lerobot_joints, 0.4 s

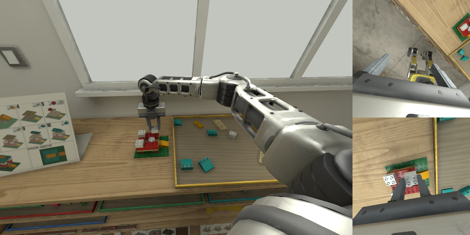R joints 90 35 -92 77 -90 87 -109, 534 -198 100, 1 0 -100, -48 -88 0, 31. L joints -12 141 44 101 144 -97 41, 338 221 397, 0 0 -100, 0 -100 0, 110. Torso joints 389. Base. Head -33 35. Camera 114 -48 460, 69 -45 -57, -54 -84 0
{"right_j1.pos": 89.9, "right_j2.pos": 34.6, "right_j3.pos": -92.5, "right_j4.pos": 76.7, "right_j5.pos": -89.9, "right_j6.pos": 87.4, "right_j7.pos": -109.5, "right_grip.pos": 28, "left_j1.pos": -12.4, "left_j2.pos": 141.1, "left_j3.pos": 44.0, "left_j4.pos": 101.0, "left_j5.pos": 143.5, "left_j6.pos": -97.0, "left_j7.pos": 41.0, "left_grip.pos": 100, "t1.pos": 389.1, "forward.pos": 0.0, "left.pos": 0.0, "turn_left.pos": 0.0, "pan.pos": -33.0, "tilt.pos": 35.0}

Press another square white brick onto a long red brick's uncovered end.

{"right_j1.pos": 87.9, "right_j2.pos": 34.4, "right_j3.pos": -93.2, "right_j4.pos": 76.5, "right_j5.pos": -91.2, "right_j6.pos": 85.2, "right_j7.pos": -109.4, "right_grip.pos": 1, "left_j1.pos": -12.4, "left_j2.pos": 141.2, "left_j3.pos": 44.1, "left_j4.pos": 101.0, "left_j5.pos": 143.5, "left_j6.pos": -97.0, "left_j7.pos": 41.0, "left_grip.pos": 100, "t1.pos": 389.1, "forward.pos": 0.0, "left.pos": 0.0, "turn_left.pos": 0.0, "pan.pos": -33.0, "tilt.pos": 35.0}
